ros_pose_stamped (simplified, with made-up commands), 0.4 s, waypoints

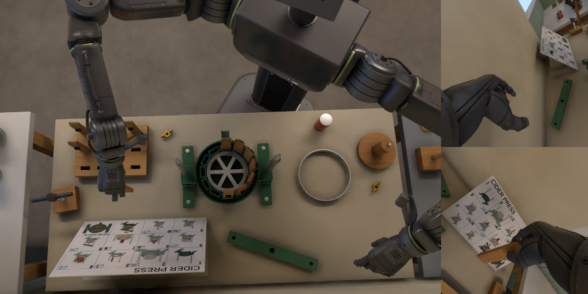R 589 -210 1058, 12 -18 -97, 81 58 -1, 7, tips 14 34 103, 19 53 104, 3 52 103, -8 33 56, -18 33 50. L 432 399 1142, 10 -4 -99, -93 34 -11, 32, tips 13 -9 104, 13 -70 106, 5 -36 62, -9 -34 56, -18 -32 50. Base. Camera 550 77 2048, -18 -11 -98, -50 87 0
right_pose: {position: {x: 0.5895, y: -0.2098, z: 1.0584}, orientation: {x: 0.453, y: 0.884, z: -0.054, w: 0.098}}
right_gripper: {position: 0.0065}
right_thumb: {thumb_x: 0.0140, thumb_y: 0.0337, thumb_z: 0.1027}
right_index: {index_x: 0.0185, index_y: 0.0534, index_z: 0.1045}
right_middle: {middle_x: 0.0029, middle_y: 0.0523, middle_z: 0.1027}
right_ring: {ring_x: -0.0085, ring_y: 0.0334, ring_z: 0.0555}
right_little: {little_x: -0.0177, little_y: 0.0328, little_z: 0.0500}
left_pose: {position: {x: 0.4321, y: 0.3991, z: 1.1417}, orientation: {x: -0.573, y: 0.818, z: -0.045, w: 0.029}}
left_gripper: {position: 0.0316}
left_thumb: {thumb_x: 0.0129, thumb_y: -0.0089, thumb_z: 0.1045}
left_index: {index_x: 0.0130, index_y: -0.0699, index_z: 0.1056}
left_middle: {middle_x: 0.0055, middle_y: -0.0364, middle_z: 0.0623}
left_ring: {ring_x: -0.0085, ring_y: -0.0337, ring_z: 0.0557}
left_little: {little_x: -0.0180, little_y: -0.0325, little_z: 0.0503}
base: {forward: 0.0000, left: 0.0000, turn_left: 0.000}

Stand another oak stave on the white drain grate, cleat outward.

right_pose: {position: {x: 0.5146, y: -0.0578, z: 1.0665}, orientation: {x: 0.596, y: 0.795, z: -0.070, w: 0.086}}
right_gripper: {position: 0.0000}
right_thumb: {thumb_x: 0.0143, thumb_y: 0.0429, thumb_z: 0.0989}
right_index: {index_x: 0.0180, index_y: 0.0485, index_z: 0.1033}
right_middle: {middle_x: 0.0035, middle_y: 0.0483, middle_z: 0.1018}
right_ring: {ring_x: -0.0086, ring_y: 0.0335, ring_z: 0.0548}
right_little: {little_x: -0.0182, little_y: 0.0328, little_z: 0.0496}
left_pose: {position: {x: 0.4320, y: 0.3993, z: 1.1416}, orientation: {x: -0.573, y: 0.818, z: -0.046, w: 0.029}}
left_gripper: {position: 0.0321}
left_thumb: {thumb_x: 0.0129, thumb_y: -0.0087, thumb_z: 0.1046}
left_middle: {middle_x: 0.0055, middle_y: -0.0366, middle_z: 0.0617}
left_ring: {ring_x: -0.0086, ring_y: -0.0339, ring_z: 0.0554}
left_little: {little_x: -0.0178, little_y: -0.0325, little_z: 0.0500}
